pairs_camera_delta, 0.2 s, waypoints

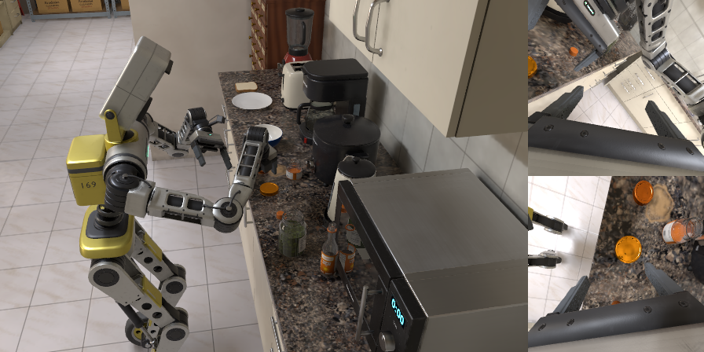R -7 8 1698, 7 64 77, 77 -52 37, 97. L -164 -42 1660, 37 82 -42, -67 -7 -74, 110. Camera 1042, 0 -83 -55

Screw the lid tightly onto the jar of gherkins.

R: position x=+23 y=-15 z=+57 rotation rx=-14.9 ry=-3.7 rz=+1.1 | L: position x=+47 y=+76 z=-20 rotation rx=+5.4 ry=+4.7 rz=-15.0
